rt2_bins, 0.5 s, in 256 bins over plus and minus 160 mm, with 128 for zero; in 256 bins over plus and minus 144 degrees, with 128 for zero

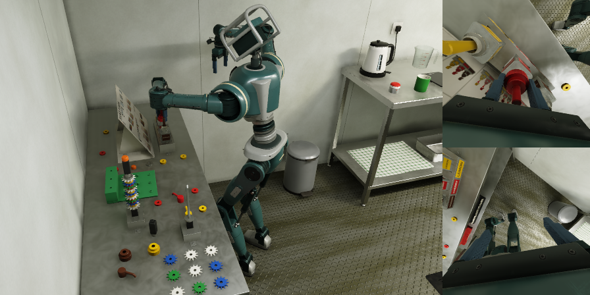R 345 -233 353, 0 0 -100, 0 -100 0, 110. L 529 105 141, 1 0 -100, -97 24 -1, 46. Base. Camera -648 1525 1157, 41 -72 -56, -87 -49 0

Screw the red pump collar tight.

0 128 128 128 128 128 128 0 128 128 127 128 128 75 166 128 128 128
